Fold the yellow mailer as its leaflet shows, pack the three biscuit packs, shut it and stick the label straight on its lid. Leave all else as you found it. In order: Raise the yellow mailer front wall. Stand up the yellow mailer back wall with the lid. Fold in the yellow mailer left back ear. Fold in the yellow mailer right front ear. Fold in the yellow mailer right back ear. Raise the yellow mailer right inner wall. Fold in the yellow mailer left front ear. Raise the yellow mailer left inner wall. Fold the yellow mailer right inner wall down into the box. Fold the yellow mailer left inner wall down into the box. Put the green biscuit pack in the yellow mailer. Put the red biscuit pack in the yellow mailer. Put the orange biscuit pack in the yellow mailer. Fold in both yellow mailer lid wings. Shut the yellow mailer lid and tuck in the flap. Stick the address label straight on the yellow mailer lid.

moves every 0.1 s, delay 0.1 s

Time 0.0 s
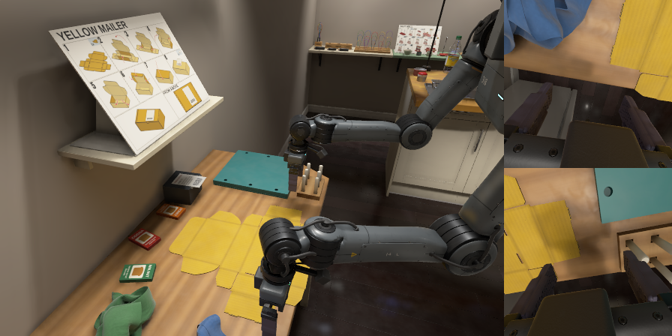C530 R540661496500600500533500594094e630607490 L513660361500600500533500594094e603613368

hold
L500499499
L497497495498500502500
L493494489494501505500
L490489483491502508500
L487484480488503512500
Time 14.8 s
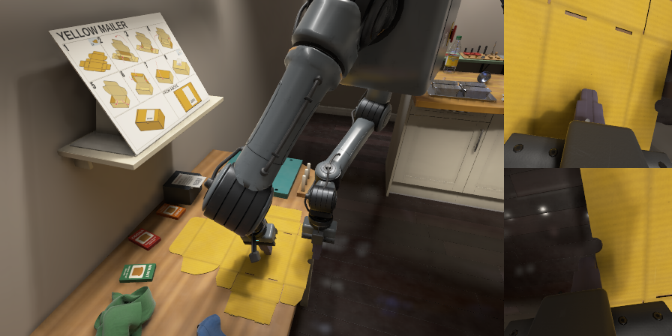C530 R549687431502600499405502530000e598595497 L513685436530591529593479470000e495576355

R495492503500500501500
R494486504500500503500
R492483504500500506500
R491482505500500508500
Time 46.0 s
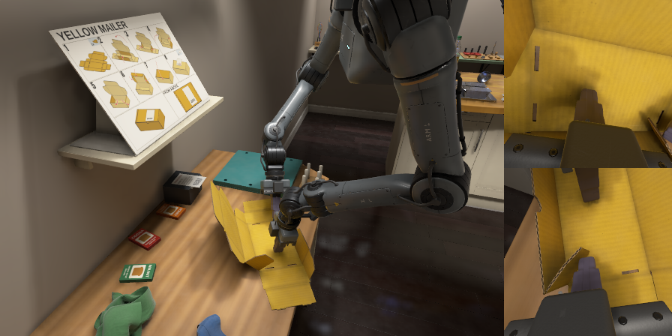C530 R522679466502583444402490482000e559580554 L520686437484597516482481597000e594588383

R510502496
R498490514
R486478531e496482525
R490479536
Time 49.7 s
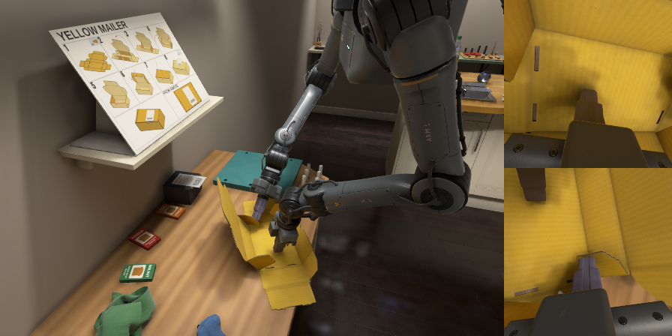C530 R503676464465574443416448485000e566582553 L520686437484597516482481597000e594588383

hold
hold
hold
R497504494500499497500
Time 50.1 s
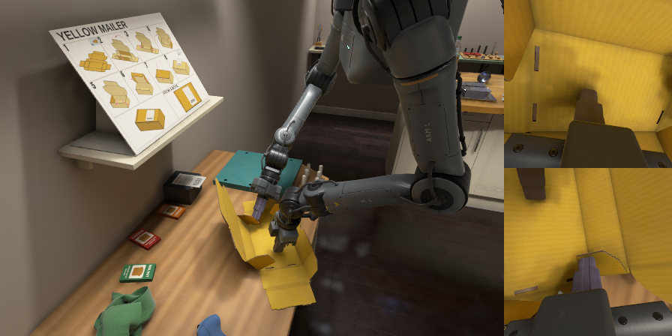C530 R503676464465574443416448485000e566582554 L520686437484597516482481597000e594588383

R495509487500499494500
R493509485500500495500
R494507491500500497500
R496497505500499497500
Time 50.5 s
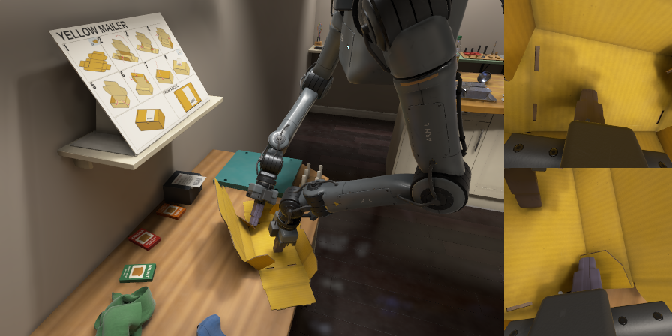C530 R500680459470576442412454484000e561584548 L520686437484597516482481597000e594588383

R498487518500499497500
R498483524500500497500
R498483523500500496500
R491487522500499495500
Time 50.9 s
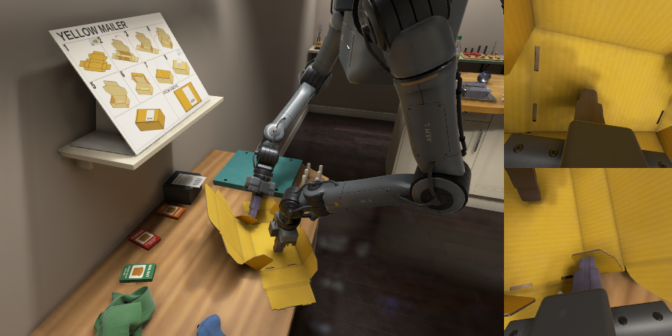C530 R500674466474577442411458484000e561581553 L520686437484597516482481597000e594588383

R483492522500499494500
R479494522500500493500
R481494522501502492514
R493496522502512490500
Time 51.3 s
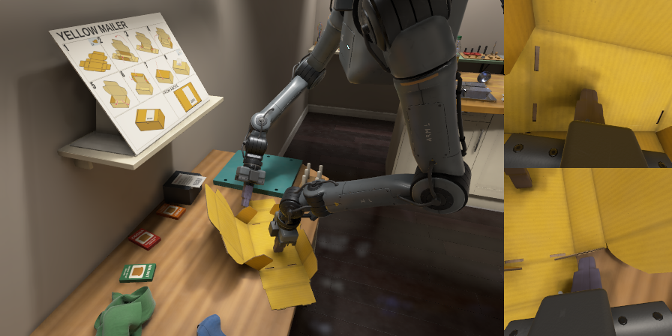C530 R492670476482580442407467484000e556577557 L520686437484597516482481597000e594588383

R507499522504523488529
R514501522506528487500
R512500521506529487523
R512502521505529487500
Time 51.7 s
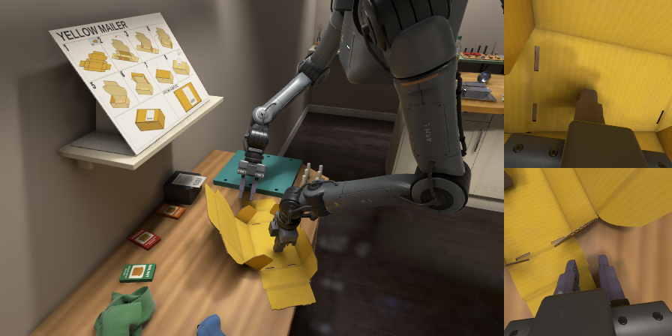C530 R495670485479587455402485516036e560576561 L520686437484597516482481597000e593588383

R512504520505529487505
R511505519506529487500
R511507518506529487505
R510509517505528488500
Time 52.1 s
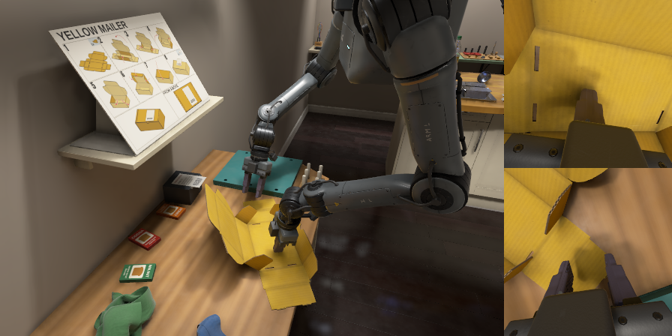C530 R501672494481595473421502562051e567577560 L520686437484597516482481597000e594588383

R510510516505528487505
R509510514506529487500
R507512511506529487500e496511482
R508518508505529487500
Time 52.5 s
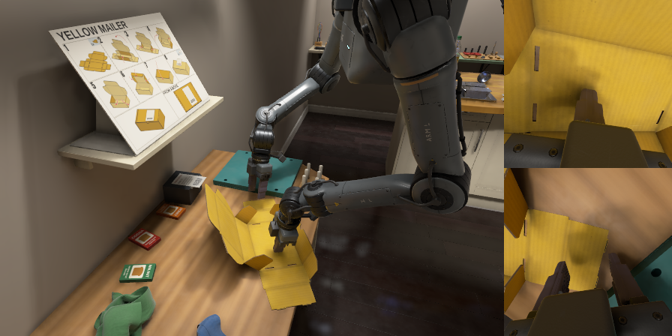C530 R505676500490599486452508587056e569581556 L520686437484597516482481597000e594588383

R506521506505527488500
R505514503503516492500
R501504501
R500500502501501500500
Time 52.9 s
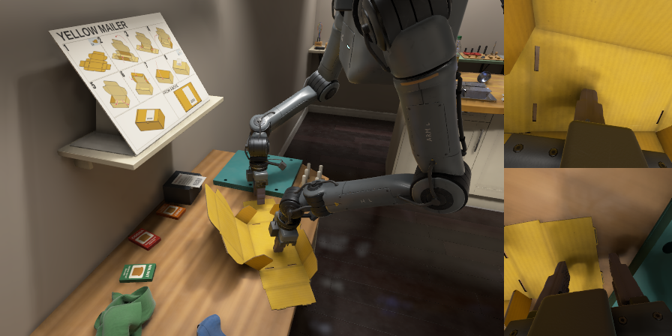C530 R507683501501600493482508598056e566585547 L520686437484597516482481597000e593588383

hold
hold
R499507498
R499513494
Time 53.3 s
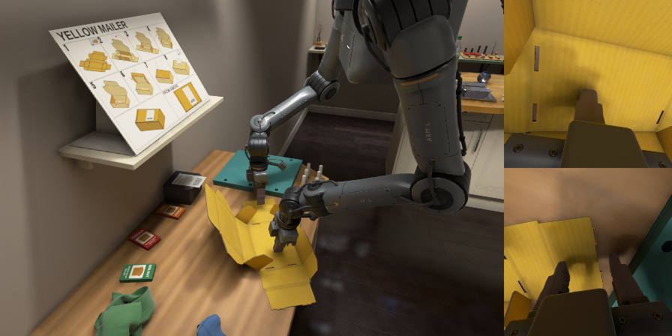C530 R507683501501600493483507598056e567586547 L520686437484597516482481597000e593587383

R500509491
R501502491
R502499491
R502498493
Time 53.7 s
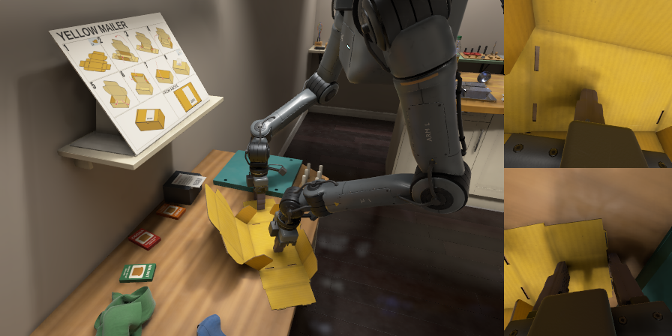C530 R507686497501600494483506598056e565587544 L520686437484597516482481597000e593587383

R502493494
R502488494
R502485492
R502483491
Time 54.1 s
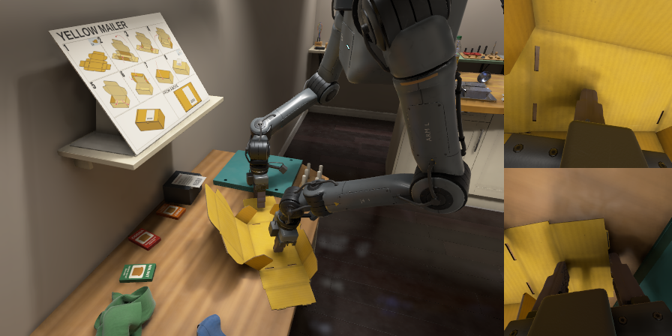C530 R507681497501600495483505598057e567587544 L520686437484597516482481597000e593587383

R503482488499500500500
R503484486500500500500
R503487483501499500500
R504490480503499501500
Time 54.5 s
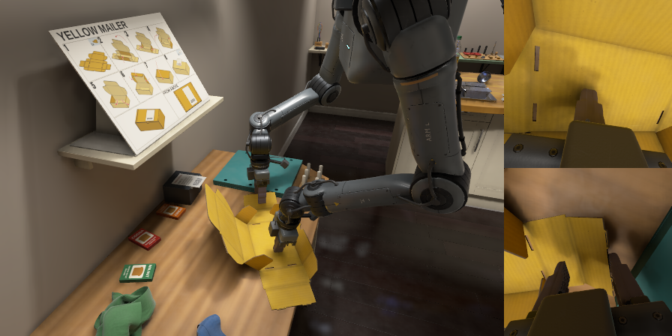C530 R508674491501600496482504598056e567588541 L520686437484597516482481597000e593588383

R503493481503500501500
R504496481502500500500
R504500480
R504503479
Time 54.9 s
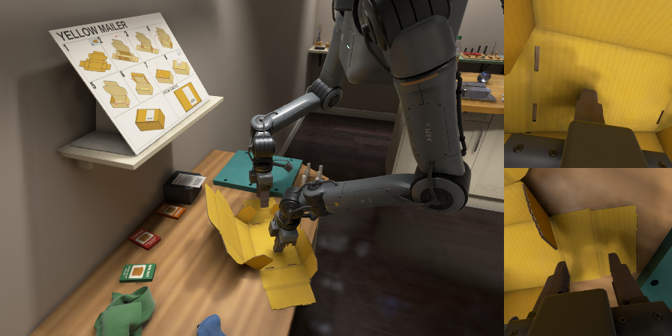C530 R510673482500600500482500598056e567590535 L520686437484597516482481597000e593587383

R503507480
R502507483500500500510
R500494498498500500500e500501500
R497481516496500500520
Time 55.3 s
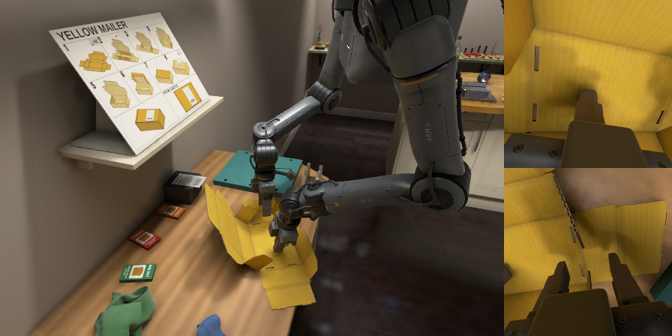C530 R511673475500600498482502598056e566591532 L520686437484597517482481596000e594588383

R495482529493500499500
R495491532490500498500
R494500533489500498500
R495507529490500498500
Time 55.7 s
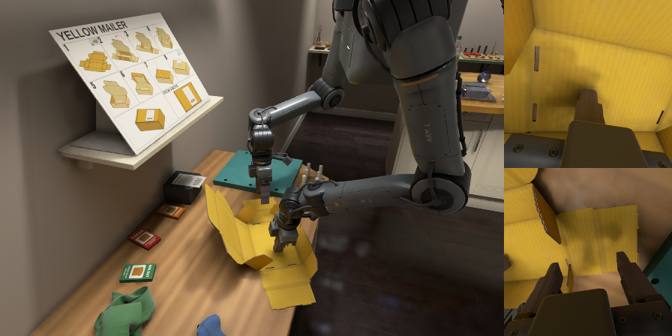C530 R509669488502599485482515597076e570589540 L520686437484597516482481597000e594588383

R497516517494500498500
R499521505
R500514499
hold
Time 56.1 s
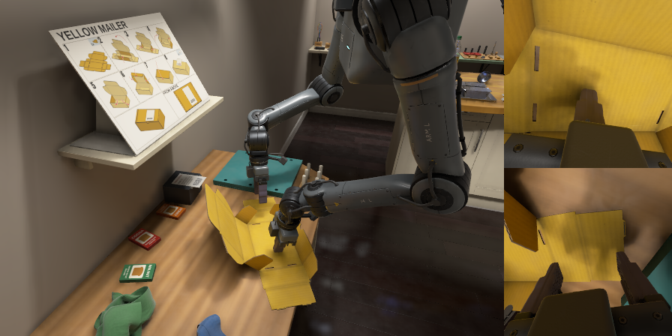C530 R508676492504598479483521596076e570588542 L520686437484597516482481597000e594588383

hold
R500500501500500501460
R500500501500500501460
R501500501500500500460
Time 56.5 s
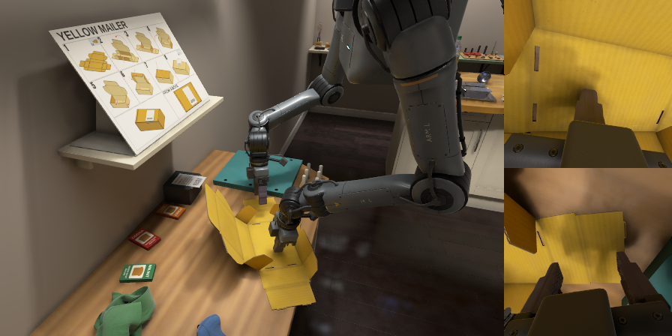C530 R508676492503598479482521596076e570588542 L520686437484597516482481597000e594588383

R500500501
R500500501500500500460
R499500501500500500460
R500500501501500500464
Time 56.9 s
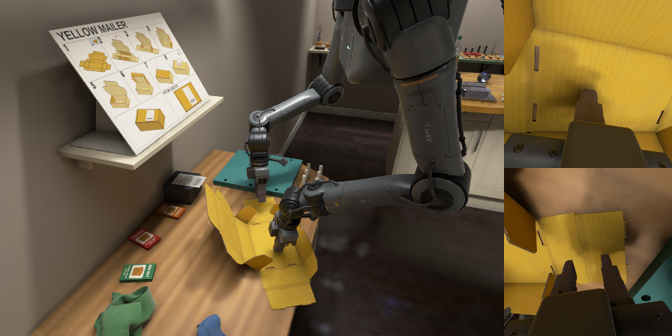C530 R508676492504598479483521596036e570588542 L520686437484597516482481597000e594588383

hold
R500500501500500500500
hold
hold
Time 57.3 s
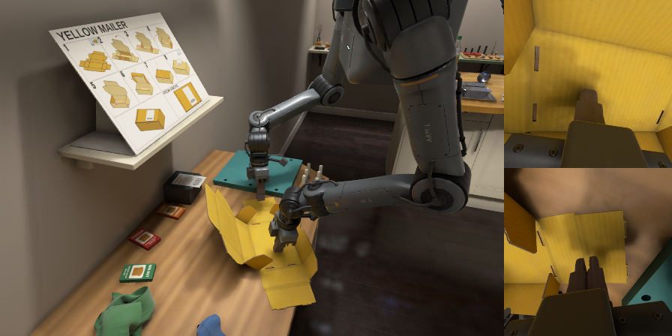C530 R508676492504598480483521596000e570588542 L520686437484597516482481597000e594588383

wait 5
R500499500
hold
hold
hold
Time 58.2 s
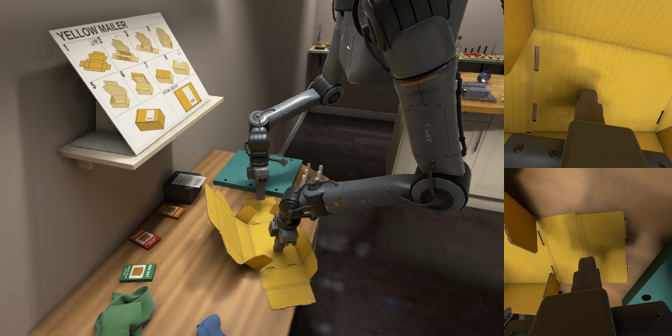C530 R508676492504598480483521596000e570588542 L520686437484597516482481597000e594588383

R499500507502500500538
R498501513504500500540
R497502515504500501540
R498505513504500501540
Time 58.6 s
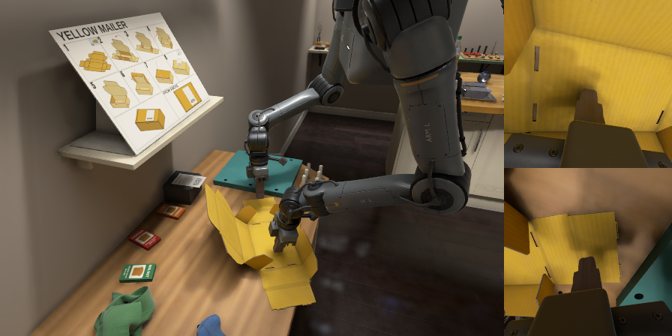C530 R508676495503599483482517597004e570588543 L520686437484597516482481597000e594588383

R499508511504500501540
R498510510504500501530
R498510509504500501500
R498511507503500500500
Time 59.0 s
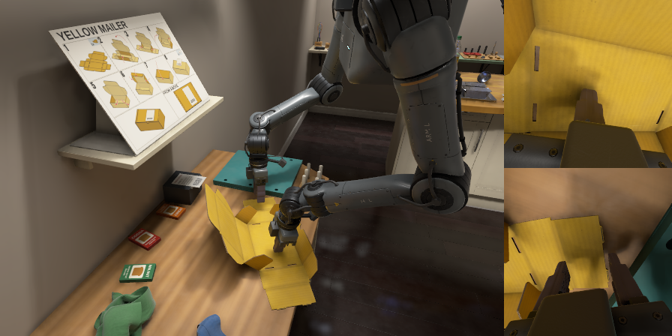C530 R507680499502599489482511598056e569587544 L520686437484597516482481597000e594588383

R499513503502500500500
R500513498
R501510497
R500505499
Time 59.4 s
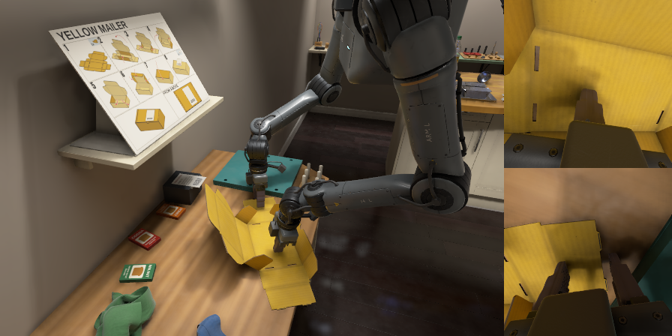C530 R507686500502600491482509598056e568588543 L520686437484597516482481597000e594588383

R500502500
hold
hold
R501501498
R501501496
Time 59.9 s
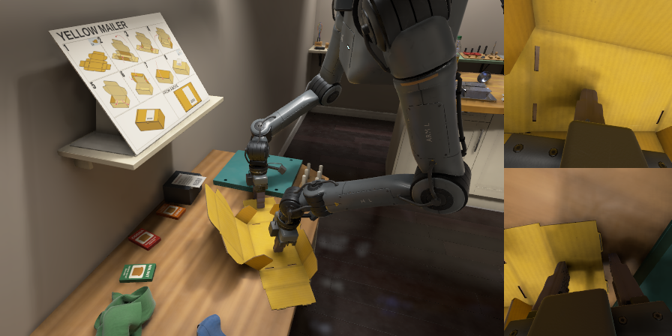C530 R507686499502600492482508598056e568588543 L520686437484597516482481597000e594588383

R501500493
R502500491
R502499493
R501498494
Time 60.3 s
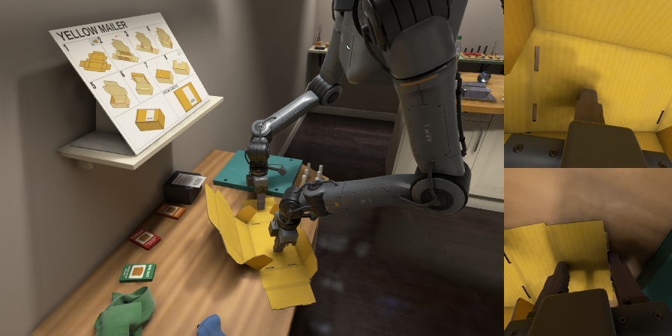C530 R507686497502600492482508598056e568588542 L520686437484597516482481597000e594588383

R502493494
R502490494
R502493494
hold
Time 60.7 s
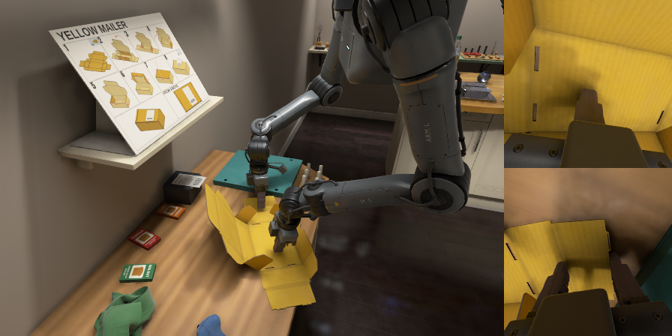C530 R507683496502600493482507598057e569588542 L520686437484597516482481597000e594588383

hold
hold
R501493494499500500500
R502485492500500500500
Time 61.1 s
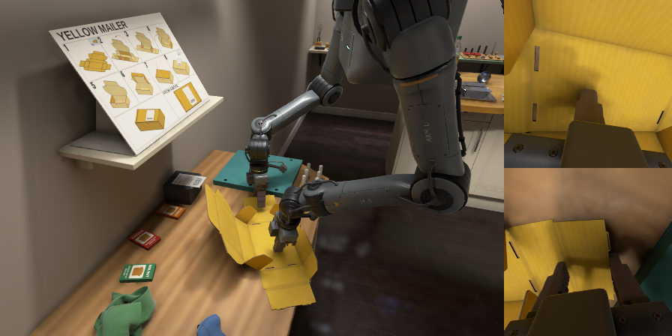C530 R507682496502600493482507598057e569588542 L520686437484597516482481597000e594588383

R502482489501500500500
R503484488502500501500
R503487485502500501500
R503490482503500500500
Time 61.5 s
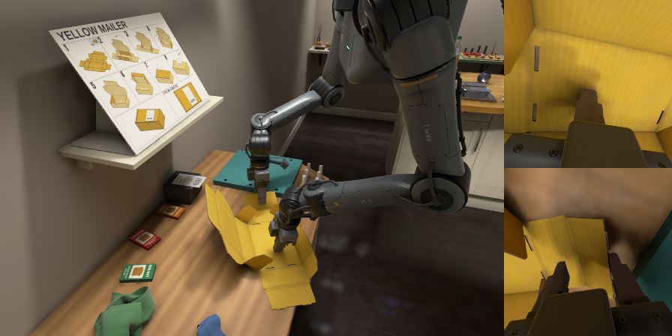C530 R508675492500600496483504598057e571590539 L520686437484597516482481597000e594588383

R504494479503500500500
R504497477
R505500477
R504503477500500500500
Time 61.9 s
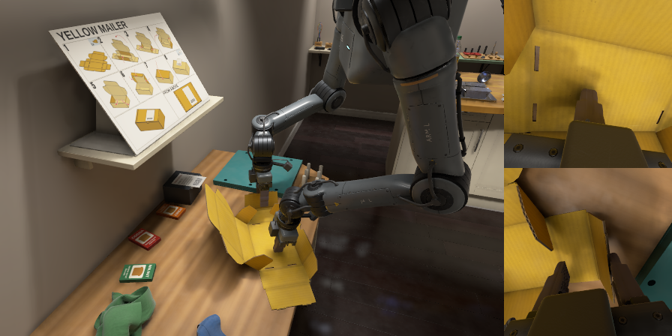C530 R510672483500600500483500598056e570592533 L520686437484597516482481597000e594588383

R504507479
R503507483500500500510
R500494498498500500500
R497481515495500500520e511500502
